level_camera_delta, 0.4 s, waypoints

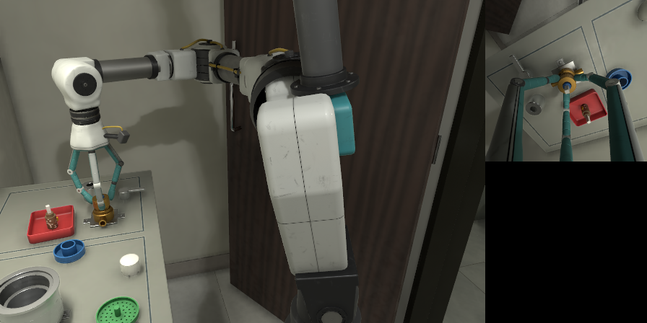R -341 494 803, 0 100 0, -64 0 -77, 35, tips 0 -22 199, 21 13 200, -21 13 199. Base. Camera 548, 0 44 90, 100 0 0

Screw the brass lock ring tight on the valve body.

R500501500500498500502t500499500i502501500m499501500 B500500500
